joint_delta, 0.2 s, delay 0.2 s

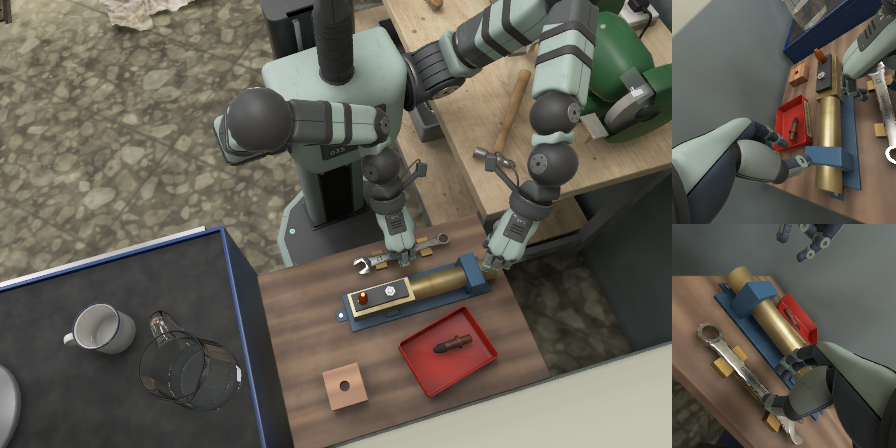R joints 147 -2 73 130 67 -5 41, 370 7 48, 2 -2 -100, 100 -5 2, 29, tips 13 19 104, 20 60 105, 5 60 105, -8 34 56. L joints 160 34 32 112 22 -30 -52, 471 136 139, -1 0 -100, -66 75 1, 13, tips 28 -27 104, 13 -70 106, 5 -36 71, -8 -33 60. Torso joints 639. Base. Camera 664 -186 937, -40 9 -91, 35 93 -6

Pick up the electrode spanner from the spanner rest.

R500500500500500500500501t500499500i500500500m500500500r500500500 L500500500500500500500508t521440458i509453480m499412520r494415526 B500500500
